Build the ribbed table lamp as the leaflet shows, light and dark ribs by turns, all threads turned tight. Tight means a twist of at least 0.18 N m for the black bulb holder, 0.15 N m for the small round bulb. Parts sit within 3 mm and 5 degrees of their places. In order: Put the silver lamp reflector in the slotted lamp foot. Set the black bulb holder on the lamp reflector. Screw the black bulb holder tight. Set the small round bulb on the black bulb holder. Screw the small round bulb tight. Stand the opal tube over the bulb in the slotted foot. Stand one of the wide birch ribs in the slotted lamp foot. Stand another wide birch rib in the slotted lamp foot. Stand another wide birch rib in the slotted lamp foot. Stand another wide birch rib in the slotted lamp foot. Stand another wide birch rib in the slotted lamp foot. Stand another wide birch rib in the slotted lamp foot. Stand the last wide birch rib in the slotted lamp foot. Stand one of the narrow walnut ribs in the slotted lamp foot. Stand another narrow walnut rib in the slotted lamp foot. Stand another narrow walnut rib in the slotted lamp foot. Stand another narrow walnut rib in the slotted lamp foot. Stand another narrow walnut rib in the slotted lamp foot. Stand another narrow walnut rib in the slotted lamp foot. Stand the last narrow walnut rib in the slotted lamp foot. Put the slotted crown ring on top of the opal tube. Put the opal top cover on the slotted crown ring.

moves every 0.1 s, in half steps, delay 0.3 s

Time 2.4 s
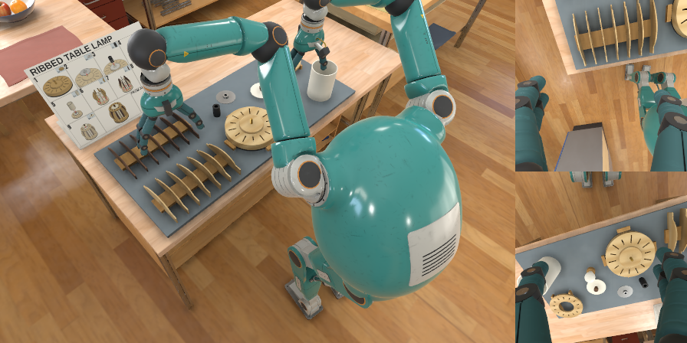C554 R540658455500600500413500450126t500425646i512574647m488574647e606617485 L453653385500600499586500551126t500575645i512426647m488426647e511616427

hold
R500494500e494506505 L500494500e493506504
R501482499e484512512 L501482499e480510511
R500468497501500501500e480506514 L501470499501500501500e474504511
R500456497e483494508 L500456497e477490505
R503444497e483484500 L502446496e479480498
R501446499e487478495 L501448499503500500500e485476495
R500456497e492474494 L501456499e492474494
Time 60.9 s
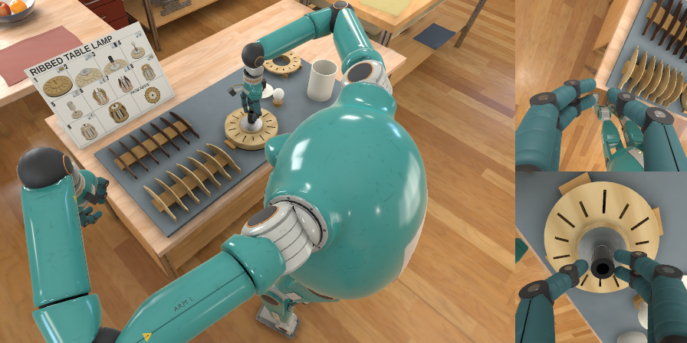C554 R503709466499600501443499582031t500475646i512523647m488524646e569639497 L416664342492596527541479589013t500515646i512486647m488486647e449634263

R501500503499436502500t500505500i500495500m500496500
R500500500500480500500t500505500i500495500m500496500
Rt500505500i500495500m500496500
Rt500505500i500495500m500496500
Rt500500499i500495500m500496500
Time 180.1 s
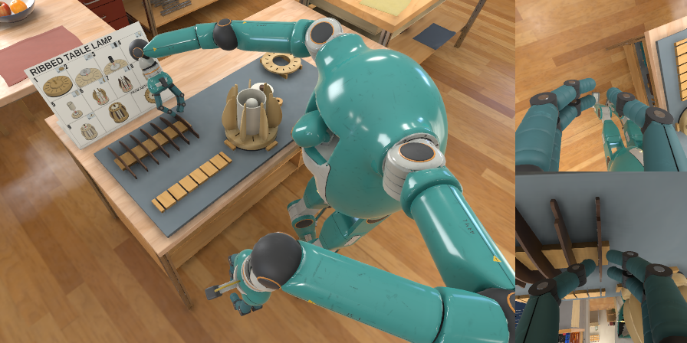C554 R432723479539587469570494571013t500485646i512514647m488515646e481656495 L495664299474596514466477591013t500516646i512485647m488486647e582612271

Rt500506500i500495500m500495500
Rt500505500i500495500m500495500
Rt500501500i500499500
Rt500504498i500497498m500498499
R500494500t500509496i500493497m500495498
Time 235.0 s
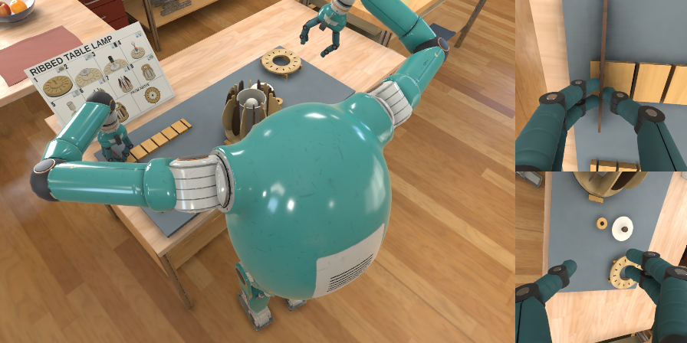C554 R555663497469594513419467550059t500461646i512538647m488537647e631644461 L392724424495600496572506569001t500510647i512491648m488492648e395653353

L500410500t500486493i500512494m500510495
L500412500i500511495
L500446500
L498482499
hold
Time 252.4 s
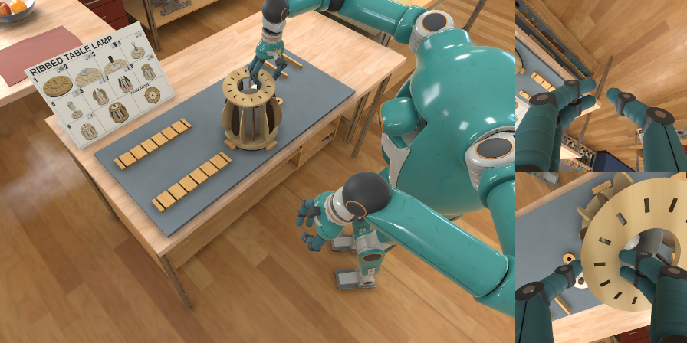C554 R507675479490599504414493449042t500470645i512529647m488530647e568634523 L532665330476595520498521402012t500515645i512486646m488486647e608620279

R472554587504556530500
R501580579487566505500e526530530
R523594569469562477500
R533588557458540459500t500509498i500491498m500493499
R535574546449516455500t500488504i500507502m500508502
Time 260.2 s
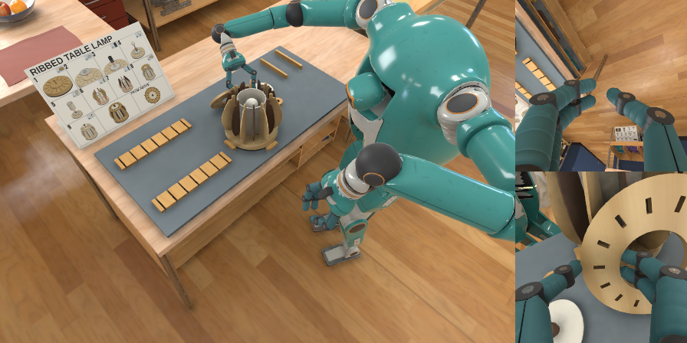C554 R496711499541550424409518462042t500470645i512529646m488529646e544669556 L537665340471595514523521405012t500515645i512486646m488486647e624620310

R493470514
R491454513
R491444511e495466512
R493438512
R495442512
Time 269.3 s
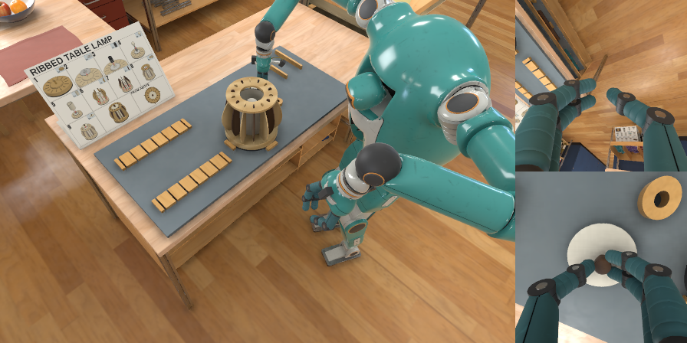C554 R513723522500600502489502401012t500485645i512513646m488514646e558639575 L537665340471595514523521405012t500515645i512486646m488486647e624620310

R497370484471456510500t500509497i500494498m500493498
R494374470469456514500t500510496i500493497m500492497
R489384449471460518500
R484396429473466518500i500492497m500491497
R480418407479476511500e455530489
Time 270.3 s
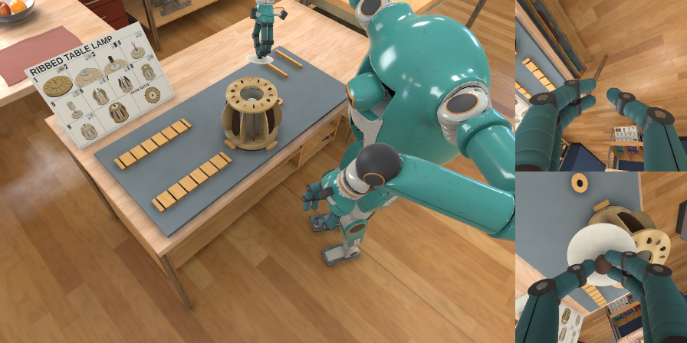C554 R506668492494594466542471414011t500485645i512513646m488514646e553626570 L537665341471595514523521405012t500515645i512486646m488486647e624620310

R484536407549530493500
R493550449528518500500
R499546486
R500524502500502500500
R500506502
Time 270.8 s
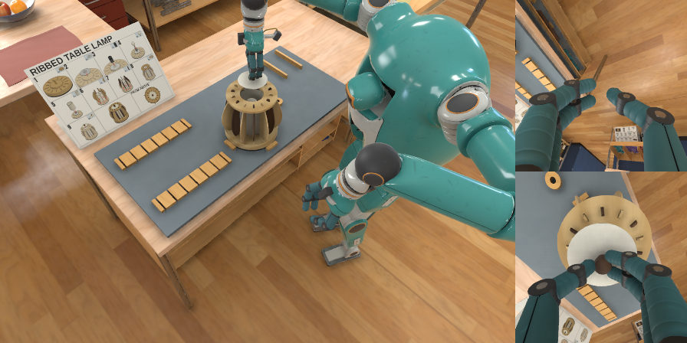C554 R501672467500600499522499402011t500485645i512513646m488514646e523633535 L537665340472595514523521405012t500515645i512486646m488486647e624620310

hold
hold
hold
R502504502496498502500
R502508502494498502500
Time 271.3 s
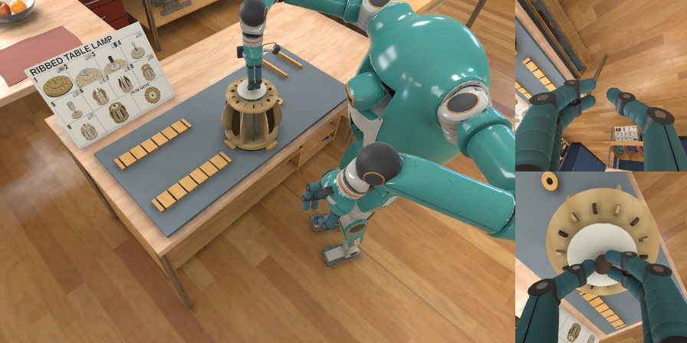C554 R501677467500600501520501402011t500485645i512513646m488514646e523634535 L537665340471595514523521405012t500515645i512486646m488486647e624619310

R500510502
R500512502
R500512500
R500512500
R500508500
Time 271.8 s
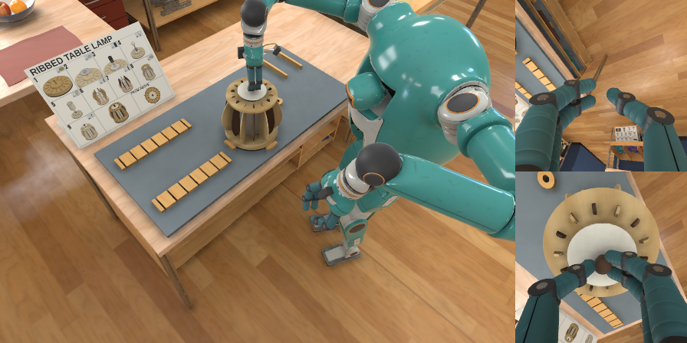C554 R501679467499600498521498402011t500485645i512513646m488514646e524636537 L537665340471595514523521405012t500515645i512486646m488486647e624619310

hold
hold
hold
R498502498t500507498i500495499m500493498
Rt500502499i500498499m500498499
R500502500t500499500i500501500m500501500
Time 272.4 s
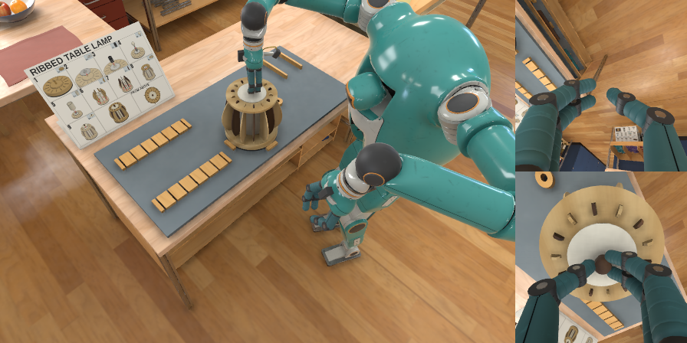C554 R501681467499600498521498402011t500485645i512513646m488514646e524637537 L537665340471595514523521405012t500515645i512486646m488486647e624619310

Rt500498500i500502500m500502500
R500494502t500497500i500503500m500503500
R502470504t500496500i500504500m500504500
R501448510t500490500i500511500m500510500
R508450537t500492500
R514464565t500494500
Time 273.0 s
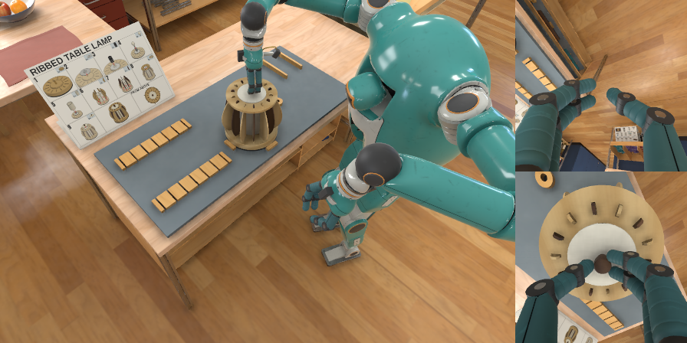C554 R501678467499600498521498402018t500482645i512516646m488517647e524635537 L537665340471595514523521405012t500515645i512486646m488486647e624620310

R517476581
R517478581t500499500m500501500e548476571
R517478579500500500500e552472567
R515480573
R509488545
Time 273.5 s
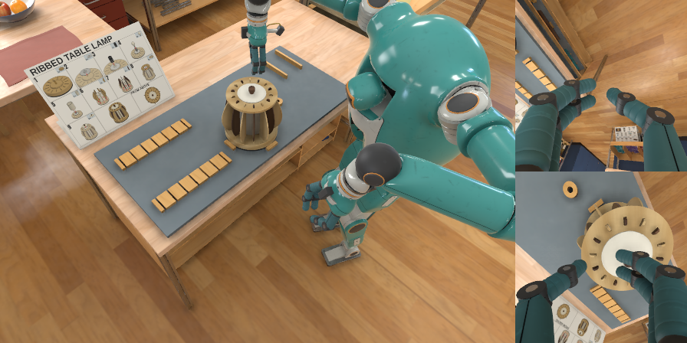C554 R505668484498600498521498402035t500474645i512526647m488526647e533629552 L537665341471595514523521405012t500515645i512486646m488486647e624619310

R503496514
hold
hold
hold
hold
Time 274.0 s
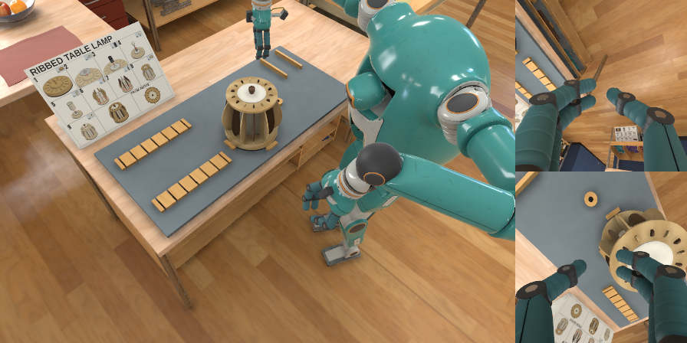C554 R507666494499600498521498402035t500473645i512526647m488526647e540626560 L537665340471595514523521405012t500515645i512486646m488486647e624620310

hold
hold
hold
hold
hold
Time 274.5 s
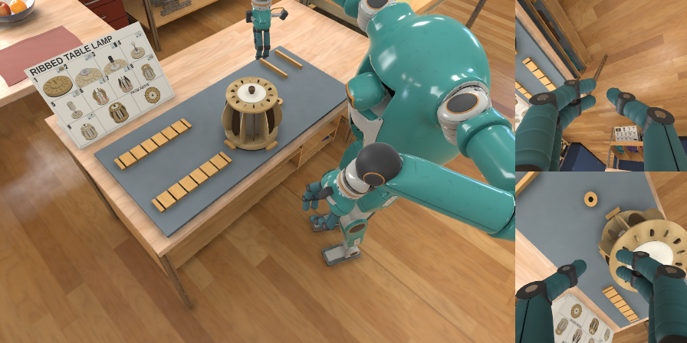C554 R507666494499600498521498402035t500473645i512526647m488526647e540626560 L537665340471595514523521405012t500515645i512486646m488486647e624620310

hold
hold
hold
hold
hold
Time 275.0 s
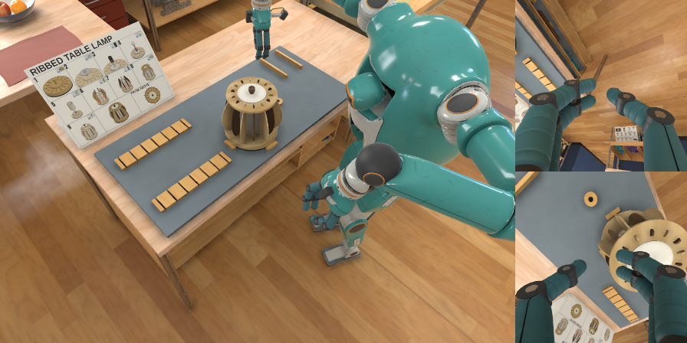C554 R507666494499600498521498402035t500473645i512526647m488526647e540626560 L537665340471595514523521405012t500515645i512486646m488486647e624620310

done
